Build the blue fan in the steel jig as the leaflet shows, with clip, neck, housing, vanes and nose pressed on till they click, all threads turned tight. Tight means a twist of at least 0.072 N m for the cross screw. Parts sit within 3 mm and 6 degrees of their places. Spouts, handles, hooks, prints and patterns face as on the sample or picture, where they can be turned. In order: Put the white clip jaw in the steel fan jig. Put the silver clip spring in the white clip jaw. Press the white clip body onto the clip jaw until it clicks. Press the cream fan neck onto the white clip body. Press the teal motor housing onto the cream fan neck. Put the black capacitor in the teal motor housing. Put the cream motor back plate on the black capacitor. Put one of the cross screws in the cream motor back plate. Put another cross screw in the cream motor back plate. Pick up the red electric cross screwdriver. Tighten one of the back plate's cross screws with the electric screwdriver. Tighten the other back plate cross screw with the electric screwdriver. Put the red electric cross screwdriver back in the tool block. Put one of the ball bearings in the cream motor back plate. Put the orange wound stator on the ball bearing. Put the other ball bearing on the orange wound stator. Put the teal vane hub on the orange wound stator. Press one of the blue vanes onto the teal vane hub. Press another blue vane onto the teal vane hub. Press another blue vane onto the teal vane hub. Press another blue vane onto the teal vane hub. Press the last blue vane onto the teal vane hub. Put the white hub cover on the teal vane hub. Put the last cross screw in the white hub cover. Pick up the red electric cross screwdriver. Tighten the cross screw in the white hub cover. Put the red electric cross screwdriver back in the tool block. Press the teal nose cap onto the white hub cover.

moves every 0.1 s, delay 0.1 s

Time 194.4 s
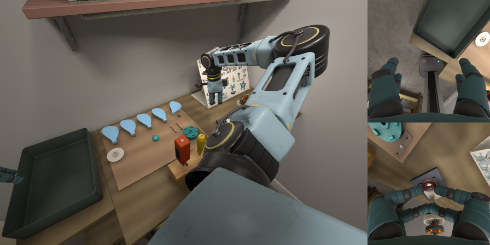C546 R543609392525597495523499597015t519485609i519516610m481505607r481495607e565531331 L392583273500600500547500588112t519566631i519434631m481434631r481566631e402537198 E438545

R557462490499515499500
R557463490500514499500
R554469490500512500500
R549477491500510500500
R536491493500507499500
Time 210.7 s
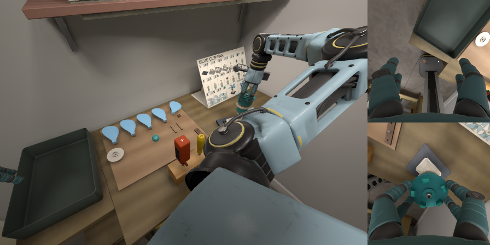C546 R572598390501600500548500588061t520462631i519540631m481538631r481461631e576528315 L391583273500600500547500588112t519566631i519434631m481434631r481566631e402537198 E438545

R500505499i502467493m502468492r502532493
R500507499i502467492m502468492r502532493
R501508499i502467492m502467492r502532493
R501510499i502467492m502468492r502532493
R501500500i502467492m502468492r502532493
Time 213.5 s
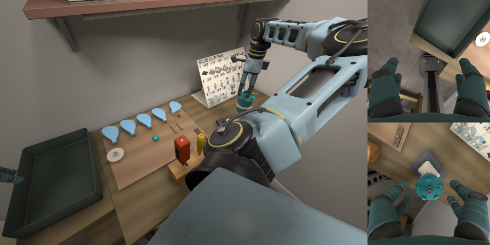C546 R566588392501600500539499592075t519455630i519546631m481545630r481455630e574526316 L391583273500600500547500588112t519566631i519434631m481434631r481566631e402537198 E438545

R445530517499464497500t500513485i500485483m500486484r500514484
R444533517500463498500t500510490i500488487m500489488r500511488
R444533516501462498500t500509495i500491491m500491493r500508493
R444533516501462498500t500509497i500491495m500492496r500508496
R445533516502462498500t500502498i500491497m500492498r500507498
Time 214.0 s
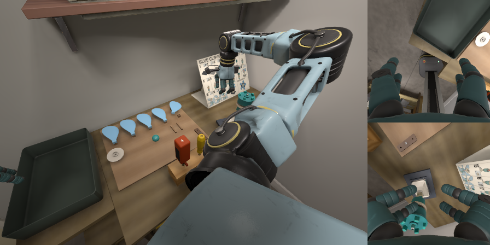C546 R543600400506600500488500599037t519475611i519528612m481527611r481473611e568533329 L392583273500600500547500588112t519566631i519434631m481434631r481566631e402537198 E438545

R445534516502463498500t500503499i500497498m500498499r500502499
R445534517502463498500t500501499i500498499m500499499r500501499
R444533516502463498500t500504499i500497498m500497498r500503498
R445533517503462498500t500501500i500499500m500499500r500501500
R445533517503462499500t500503498i500495497m500494497r500506497
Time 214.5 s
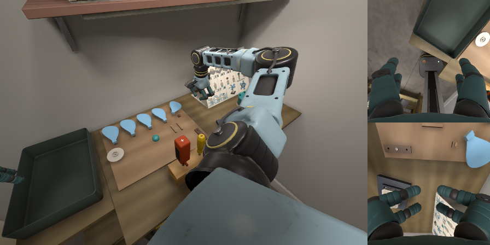C546 R519615408508600505436501577024t519480609i519521609m481521609r481479609e557546342 L392583273500600500547500588112t519566631i519434631m481434631r481566631e402537198 E438545

R445534517504462499500t500500501i500499501m500500501r500501501
R445534516504463499500
R448533515504466499500
R454532514504471499500
R465527510503480500500
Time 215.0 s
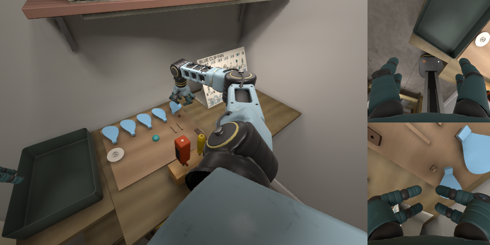C546 R495630416504599512405500531021t519481609i519519609m481519609r481481609e540565349 L392583273500600500547500588112t519566631i519434631m481434631r481566631e402537197 E438545

R478521506502489500500
R489512503
hold
hold
hold
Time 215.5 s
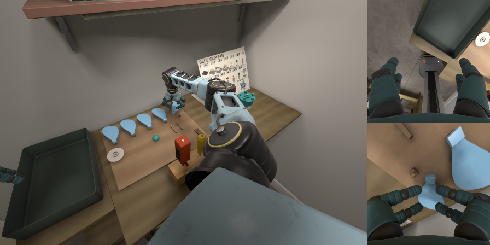C546 R485639419502599515401500513021t519481609i519519609m481519609r481481609e529572350 L392583273500600500547500588112t519566631i519434631m481434631r481566631e402537197 E438545

R499505500499499500500
R498511501496498500500
R497515501
R498514500
R500511498
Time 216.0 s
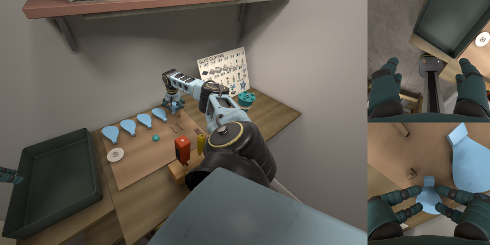C546 R484643420502599511401500511021t519481609i519519609m481519609r481481609e524574349 L392583273500600500547500588112t519566631i519434631m481434631r481566631e402537197 E438545

R501508498
hold
hold
hold
hold
Rt500505500i500495500m500495500r500505500
